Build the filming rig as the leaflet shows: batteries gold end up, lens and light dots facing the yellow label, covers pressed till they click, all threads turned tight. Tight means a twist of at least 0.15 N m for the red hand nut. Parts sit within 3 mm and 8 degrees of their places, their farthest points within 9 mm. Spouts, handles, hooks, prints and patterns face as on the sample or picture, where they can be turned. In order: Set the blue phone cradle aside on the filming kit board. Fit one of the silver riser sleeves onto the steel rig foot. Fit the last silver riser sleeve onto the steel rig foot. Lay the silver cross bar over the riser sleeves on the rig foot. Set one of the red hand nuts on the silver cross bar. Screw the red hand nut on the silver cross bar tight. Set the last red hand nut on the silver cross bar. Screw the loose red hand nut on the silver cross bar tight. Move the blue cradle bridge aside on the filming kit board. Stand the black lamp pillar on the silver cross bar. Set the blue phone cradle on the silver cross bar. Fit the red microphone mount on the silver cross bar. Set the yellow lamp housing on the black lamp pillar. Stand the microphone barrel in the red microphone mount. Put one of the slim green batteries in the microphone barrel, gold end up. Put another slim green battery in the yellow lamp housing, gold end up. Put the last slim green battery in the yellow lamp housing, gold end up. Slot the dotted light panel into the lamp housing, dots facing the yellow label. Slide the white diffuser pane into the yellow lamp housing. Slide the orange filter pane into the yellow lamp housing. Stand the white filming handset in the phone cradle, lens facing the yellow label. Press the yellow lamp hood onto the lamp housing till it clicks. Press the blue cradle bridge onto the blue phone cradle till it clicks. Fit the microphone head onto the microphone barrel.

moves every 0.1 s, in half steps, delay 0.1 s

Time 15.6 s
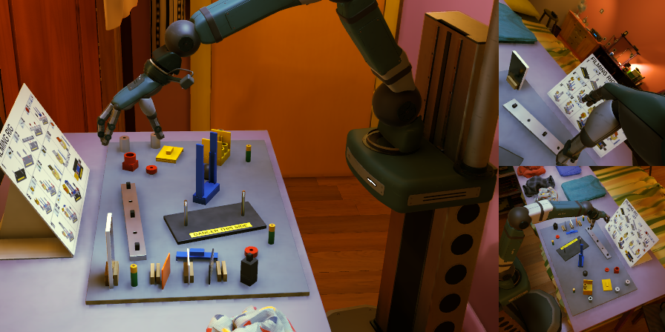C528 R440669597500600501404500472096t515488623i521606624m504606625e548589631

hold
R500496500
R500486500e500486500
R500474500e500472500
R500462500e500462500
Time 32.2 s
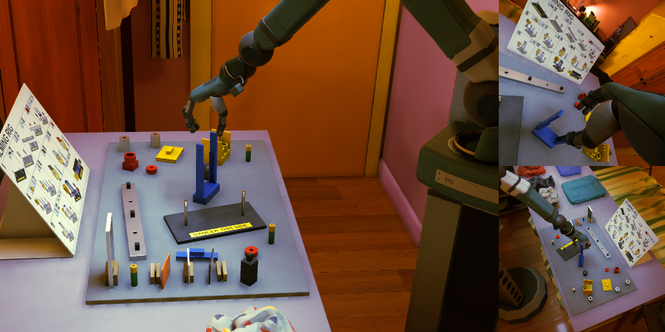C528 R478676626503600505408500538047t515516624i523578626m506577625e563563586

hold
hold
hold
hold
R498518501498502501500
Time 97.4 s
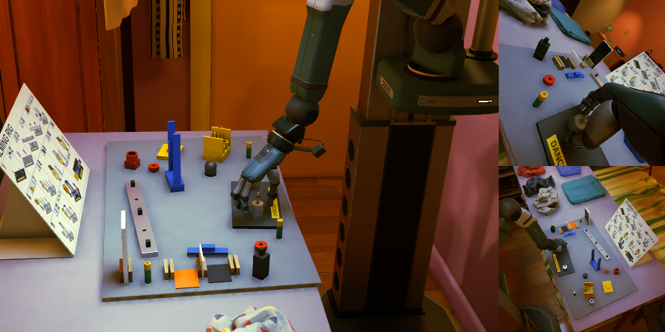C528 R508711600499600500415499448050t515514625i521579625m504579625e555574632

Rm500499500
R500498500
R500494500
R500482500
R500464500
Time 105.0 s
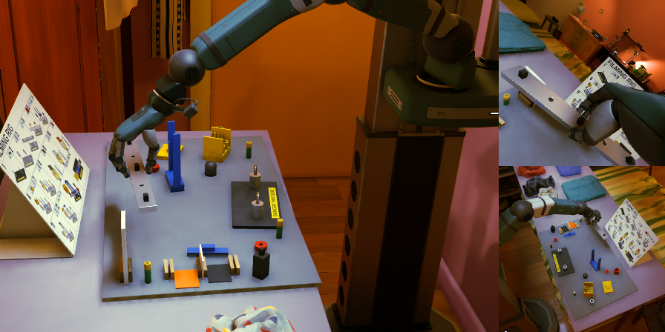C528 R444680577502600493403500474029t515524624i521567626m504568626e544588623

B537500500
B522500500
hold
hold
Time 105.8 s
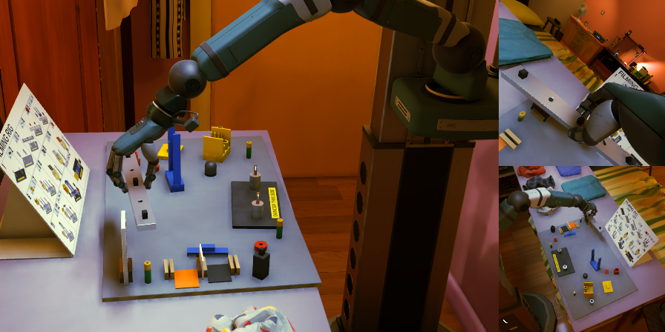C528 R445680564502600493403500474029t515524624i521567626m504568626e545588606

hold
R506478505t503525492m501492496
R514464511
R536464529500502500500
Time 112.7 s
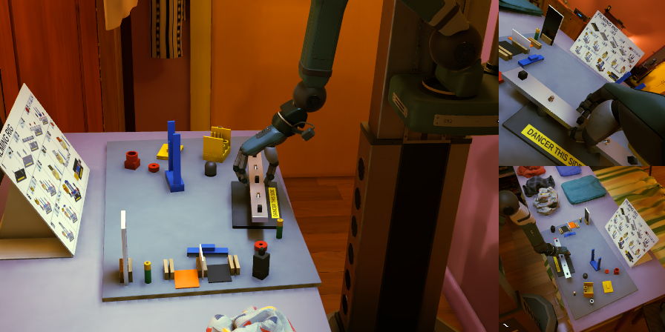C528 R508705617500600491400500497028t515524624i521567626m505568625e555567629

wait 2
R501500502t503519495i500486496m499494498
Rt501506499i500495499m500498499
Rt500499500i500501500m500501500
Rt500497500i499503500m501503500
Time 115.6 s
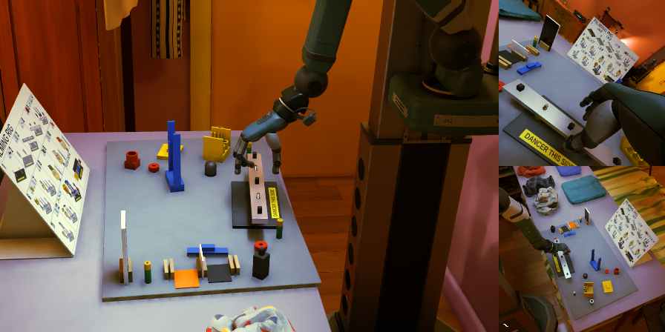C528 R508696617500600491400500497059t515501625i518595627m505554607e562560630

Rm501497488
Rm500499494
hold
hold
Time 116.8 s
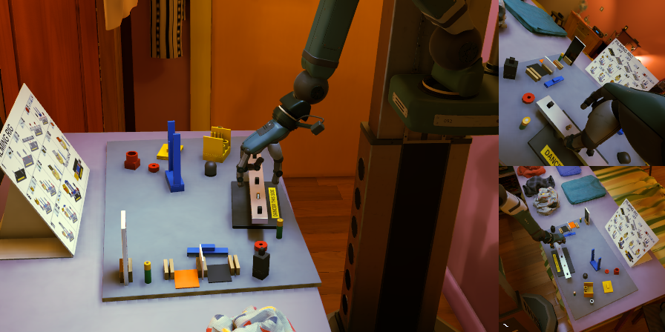C528 R508695597501600495403500474038t515511625i515585626m506543575e565560621

R508510400504472501500t500503499i500496499m500500499
R506526407502474501500i500496500
R506544427502480501500t500505499i500492499
R505554453501488502500t501514498i501483497m500500497
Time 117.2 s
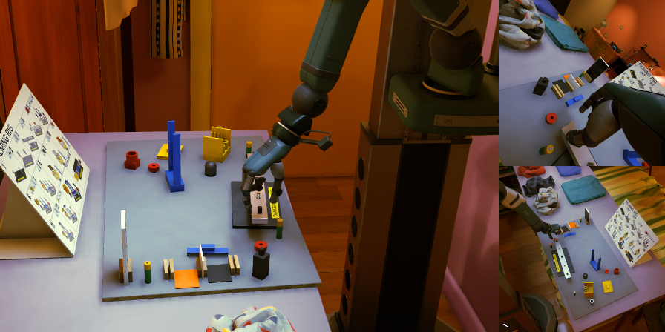C528 R510697577501600499411500454027t515518624i515577625m506543574e565564611

R505554474501494502500t500504500i500495499m500501500
R502548487t500496501i500505501
R502536493i499510502m500500502
R501524498500500500500
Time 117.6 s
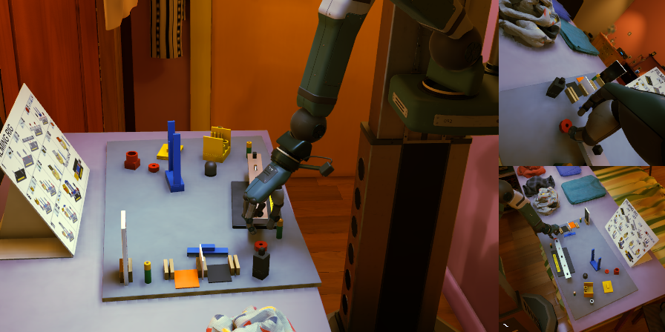C528 R510708570500600500414500449017t515524624i516569625m506544573e559573604

R502512499
hold
hold
R500500500
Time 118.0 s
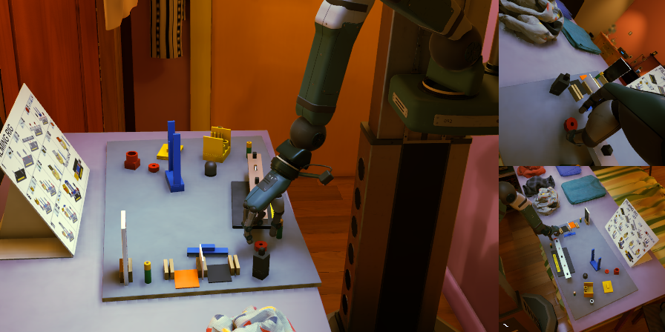C528 R510712570500600500414500448025t515519625i515575626m506543574e558576603

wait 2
R500514500
R500528500
R500530500
R500524500
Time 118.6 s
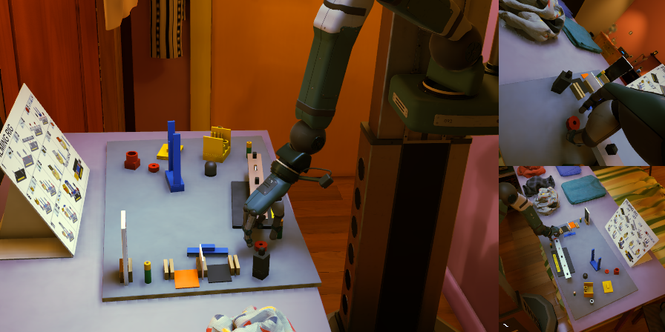C528 R510714570500600500414501448025t515519625i515575626m506543574e556578602

R500514500
hold
hold
hold
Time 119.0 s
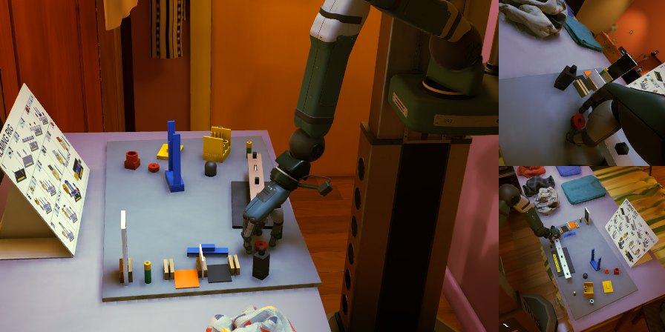C528 R510718570500600500414500448025t515519625i515575626m506543574e555581601

Rt500506500i500494500
hold
Rt500506500i500494500
Rt500505500i500494500
Rt500505500i500494500
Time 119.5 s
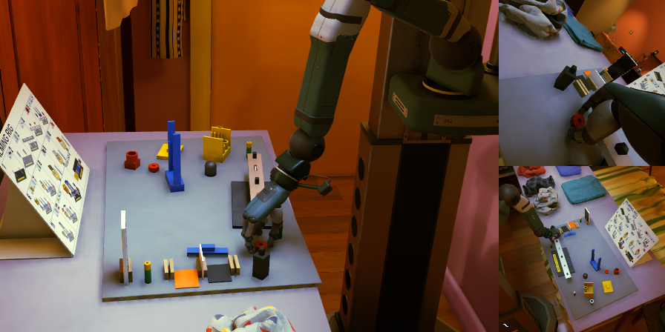C528 R510718570500600500414500448017t515524625i515569626m506543574e555581601

Rt500505500i500493500
Rt500502500
Rt500505498i501494498
Rt500510497i501490496m500500497
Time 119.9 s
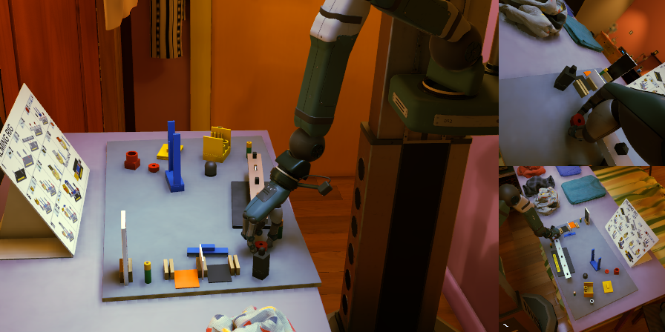C528 R510718570500600500414500448012t515527625i515565626m506543574e555581601

Rt501515496i502487496
Rm500500497
Rm500500497
Ri502487496m500500497
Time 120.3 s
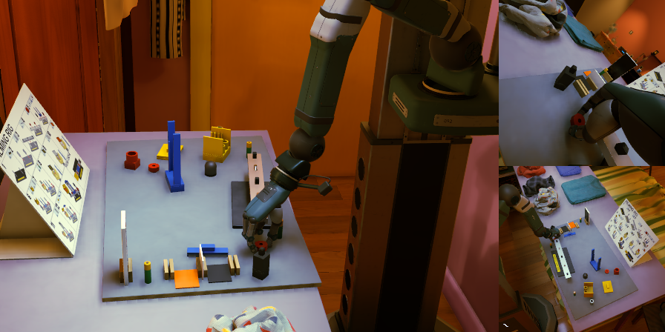C528 R510718570500600500414500448011t515528624i515564626m506543571e555581601

Rm500500497
hold
R500490500m500500497
R500476500
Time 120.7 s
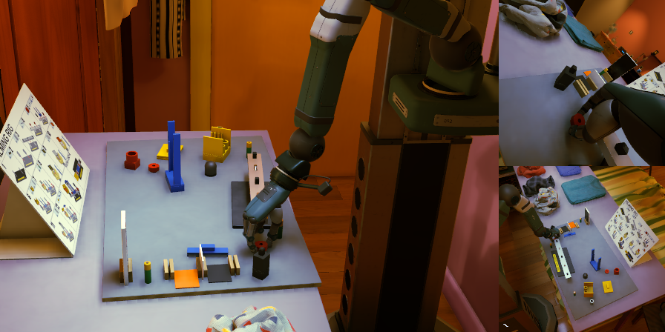C528 R510718570500600500414500448011t515528624i515564626m506543568e555581601

R501456502
R500438506m500500497
R499428519500504500500
R499424538500508500500
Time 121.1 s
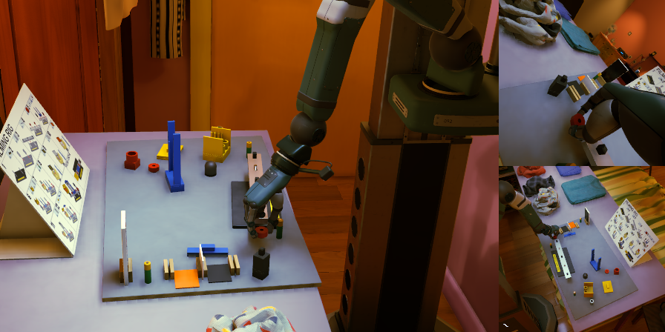C528 R510707571500600500414500449011t515528624i515564626m506544565e559574604

R497436559500512500500m500501499
R494458579500518500500
R494482587500520500500
R495494581500518500500
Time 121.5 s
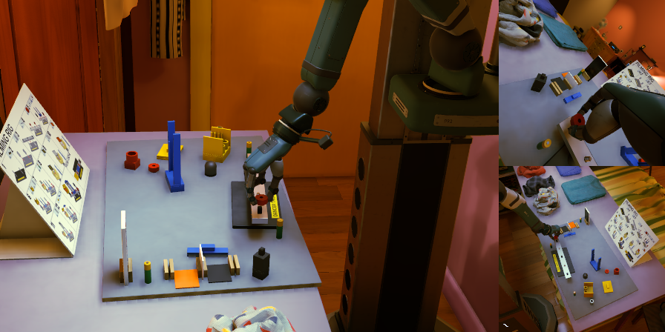C528 R510696585500600500409500458011t515528624i515564626m506544563e565562613

R496500570502516499500
R495500560502512499500
R496504545502510499500
R497512526
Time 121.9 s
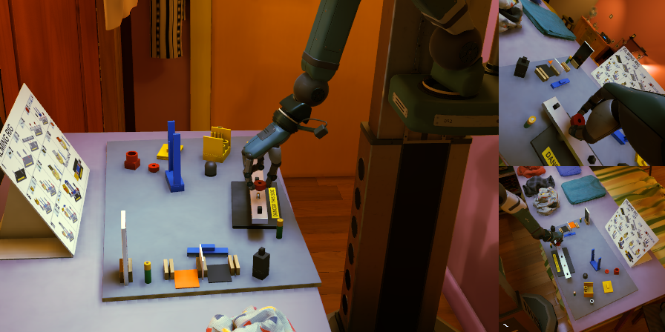C528 R509695598500600500405500468011t515528624i515564626m506544563e565560620

R500514513500502500500
hold
hold
R500500500500500500500
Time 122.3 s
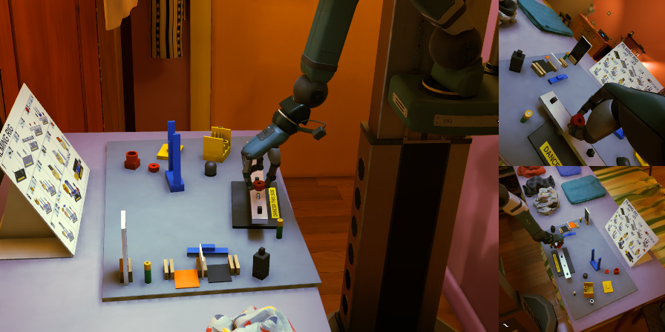C528 R509697600500600500405500470011t515528624i515564626m506544563e563562622

hold
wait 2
R500502500
R498504501
R498506501
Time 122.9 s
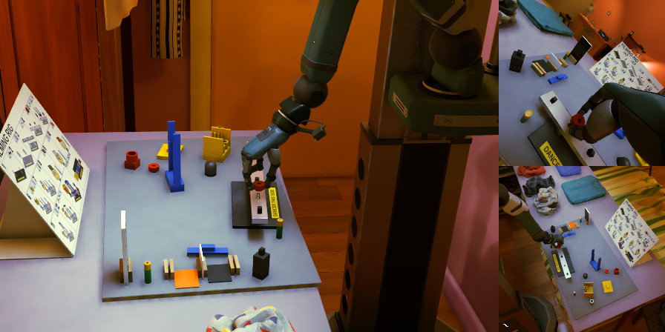C528 R509698600500600500405500470011t515528624i515564626m506544563e563562621

R500506500
R500506500
R500506500
R500508500
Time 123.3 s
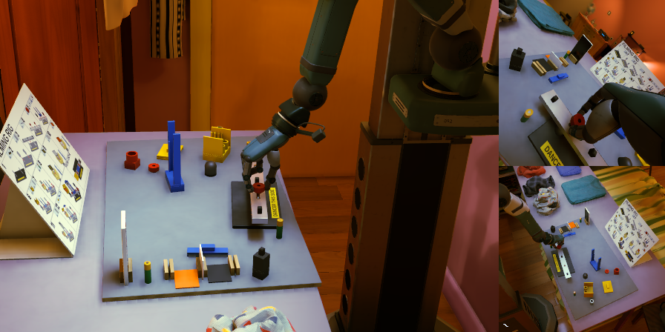C528 R508699600500600500405500470011t515528624i515564626m506544563e562563621

R500510500
R500510500
R500510500
R500508500
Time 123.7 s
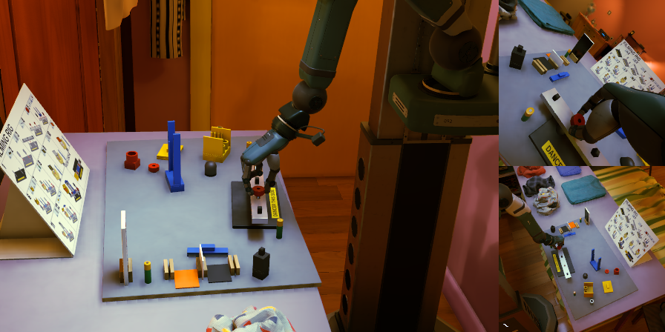C528 R508701600500600500405500470011t515528624i515564626m506544563e560564621

R500508500
R500508500
hold
R500500500
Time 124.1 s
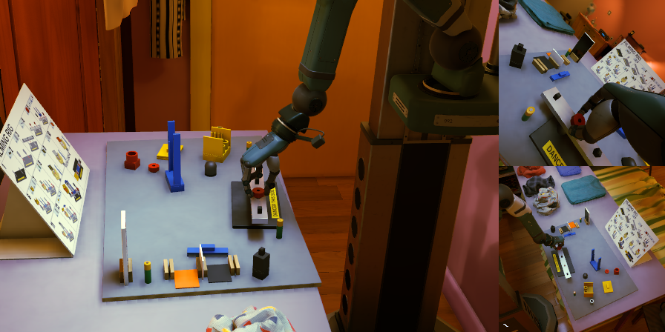C528 R508702600500600500405500470011t515528624i516564625m506544563e559565620

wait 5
Rt501508498i501493498
Rt500501500i500499500
Rt500498500i500502500
Rt500496500i500503500
Rt500492500i500508500m500500502
Rt500491500i500510500m500499506
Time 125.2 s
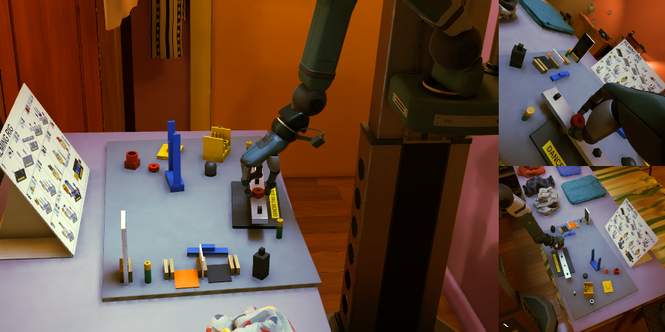C528 R508702600500600500405500470015t515526625i515566626m506544563e559565620

Rt500495500i500507500m500498507
Rm500499507
Rm500500505
Rt500501500i500499500m500501504
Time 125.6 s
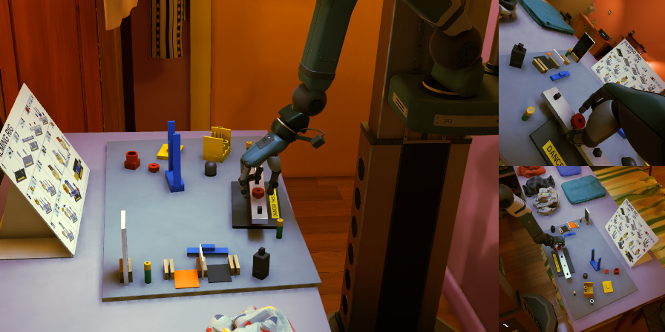C528 R508702600500600500405500470025t515519625i515575626m506543570e559565620

hold
hold
R493498498
R486498494
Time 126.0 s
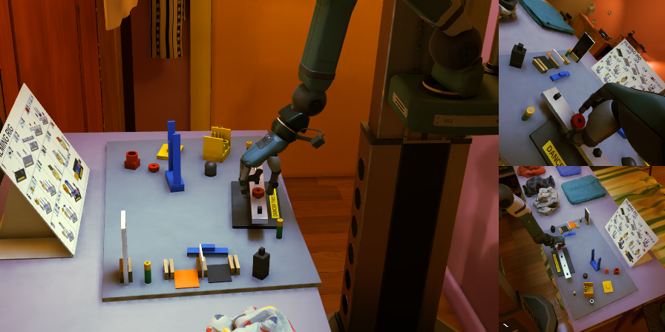C528 R508702600500600500405500470025t515519625i515574626m506544574e559565620

R488498481500496500500
R493500469500494500500
R487500469500494500500
R476500474500496500500
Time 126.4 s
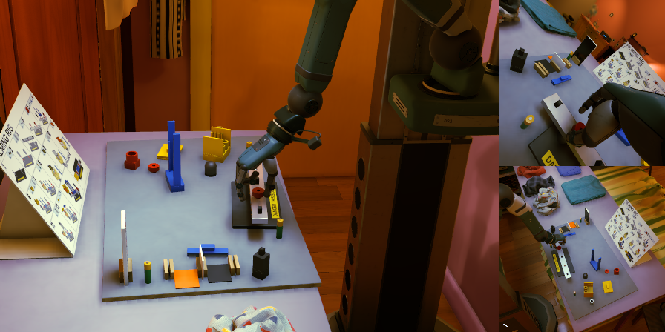C528 R506702596500600500406500467027t515517625i515574626m506544574e559566619

R467500487
R465500500500502500500t499504499
R469500515500506500500
R477500528500508500500t496502499
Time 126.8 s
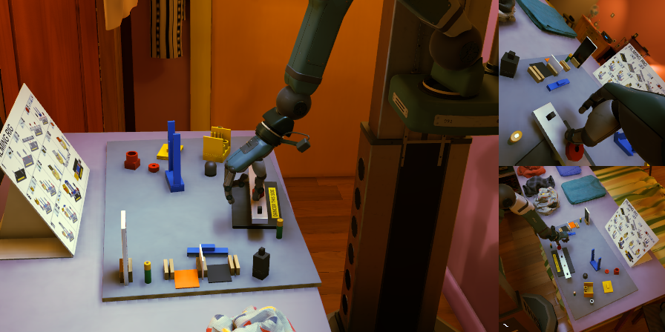C528 R499702594500600500405500467024t518520624i515574626m506544574e558568618

R489500534500508500500t496500500
R502500537501508502500t496498500
R516500533501506502500
R526502524t498496501
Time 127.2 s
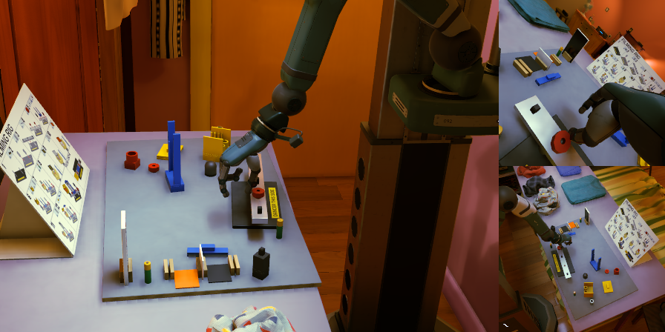C528 R497702601500600500404500473020t514523623i515574626m506544574e556568621

R533502511t500495501
R535500500500498500500t501495501
R531500485500494500500
R523500472500492500500t502496501
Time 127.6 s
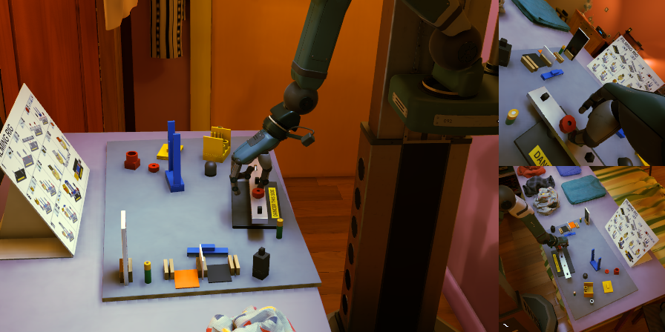C528 R504702603500600500404500472025t513519624i515574626m506544574e558566622

R511500466500492500500t503498501
R499500463500492500500t503499500
R486500467500494500500t503502500
R474500474
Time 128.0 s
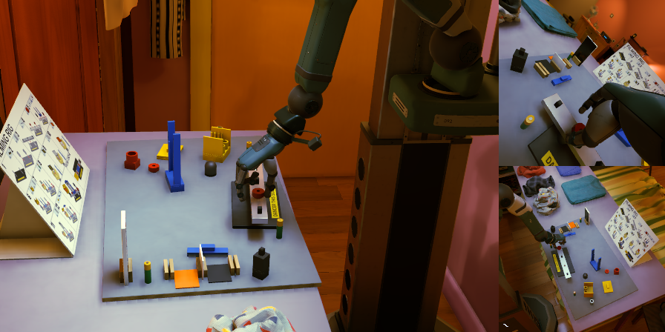C528 R506702596500600500406500466029t514515625i515574626m506544574e559566619

R466500489t502504500
R465500502500504500500t501505499
R470500517500506500500t499505499
R477500530500508500500t497503499
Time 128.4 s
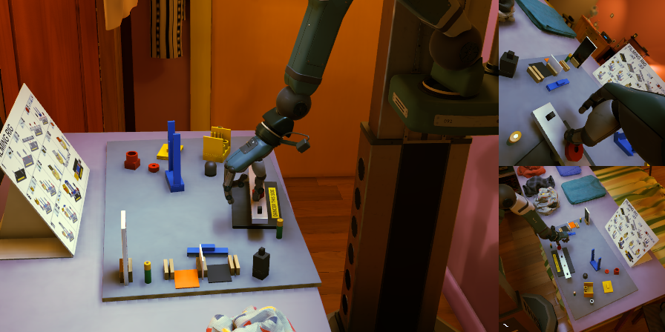C528 R499702594500600500405500468025t519519625i515574626m506544574e557568618

R492500536500508500500t496501500
R506500536500508500500t496499500
R520502532t496497500
R528502523500502500500t498495500
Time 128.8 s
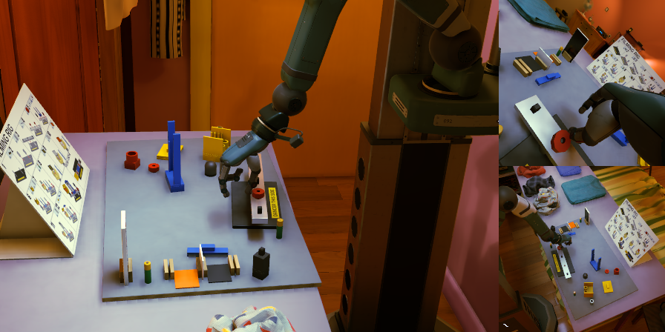C528 R498702601500600500404500473020t515524624i515574626m506544574e556568621

R534502511t499494501
R534500496500498500500t500494501
R530500483500494500500
R523500470500492500500t503496501
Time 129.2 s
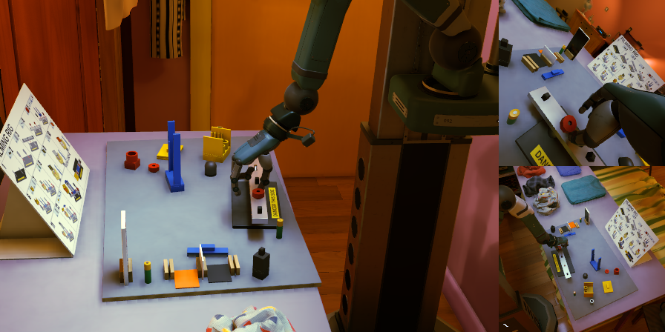C528 R504702602500600500404500473025t511519624i515574626m506544574e558566622

R508500464500490500500t504498500
R496500464500492500500
R483500470500494500500t503501500
R472500477t502503500
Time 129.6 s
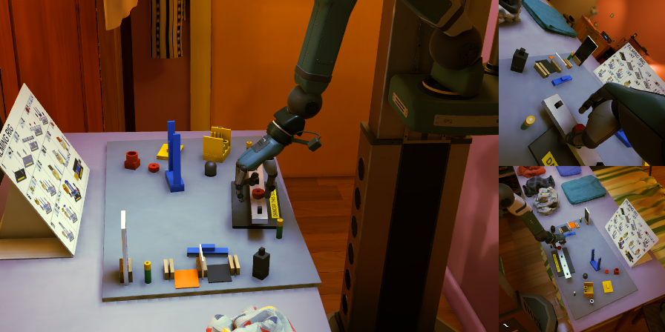C528 R506702595500600500406500467029t515515624i515574626m506544574e559566618

R466500491500502500500
R466500504500504500500t500505500
R470500519500506500500
R480500531500508500500t496503500
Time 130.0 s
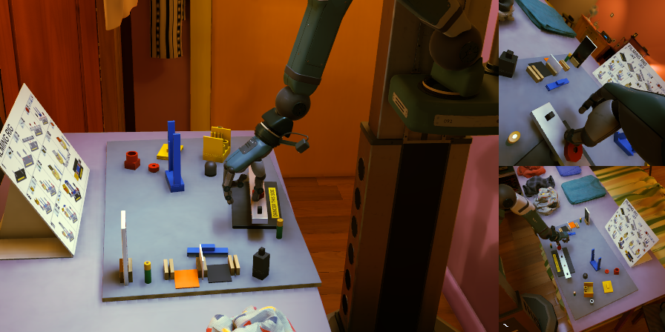C528 R499702594500600500405500468025t519519625i515574626m506544574e557568618

R494500537500508500500t495501499
R509500537500508500500
R521502529t497497500
R529502521t498495501
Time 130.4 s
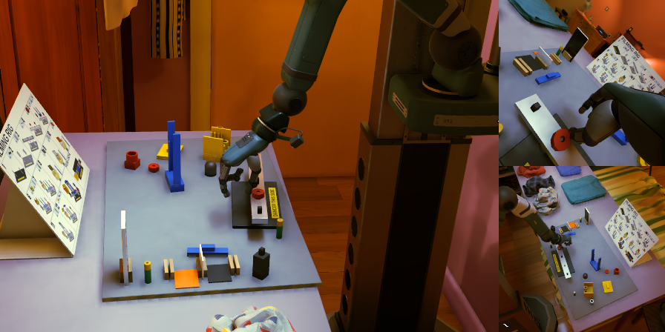C528 R498702601500600500404500473020t515524623i515574626m506544574e556568621

R533500507t500494501
R536500494500496500500t500494501
R529500479500494500500t502495500
R518500470500492500500t504497500
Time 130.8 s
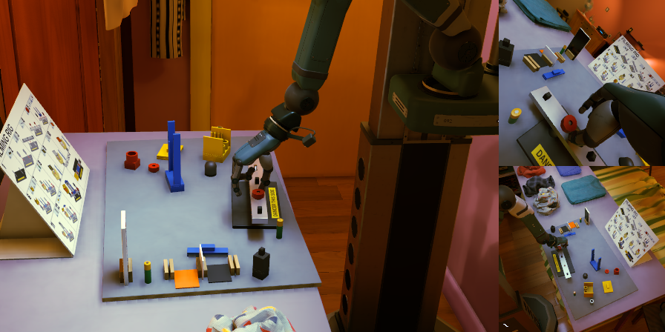C528 R505702602500600500404500472025t512519624i515574626m506544574e558566622

R506500465500492500500
R494500464500492500500t504501500
R481500470t502502500
R471500479t501504500
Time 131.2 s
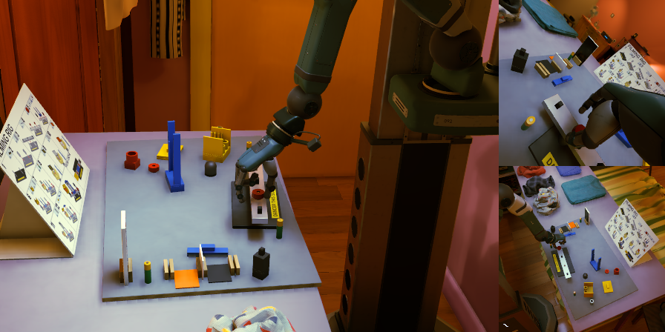C528 R505702595500600500406500466028t515515624i515574626m506544574e559566618

R467500493500502500500t500504500
R466500506500504500500t500505500
R477500507t498507500
R488500503t495509500
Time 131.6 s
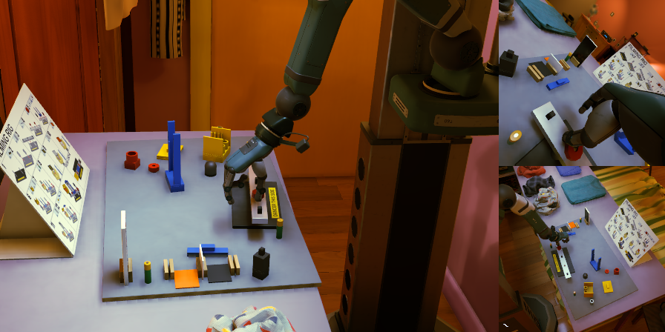C528 R499703594501600500405501468031t521513625i515574626m506544574e557568618

Rt492511499
Rt491508499
R501500502
R496500509501502502500t500498500
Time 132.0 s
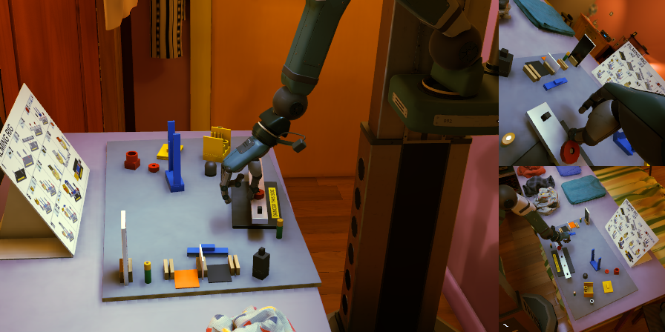C528 R498703595500600500405500468020t514524624i515574626m506544574e557569618

R489500520500506500500t502496500
R493500527500506500500t502494500
R500500529500506500500
R510500528500506500500
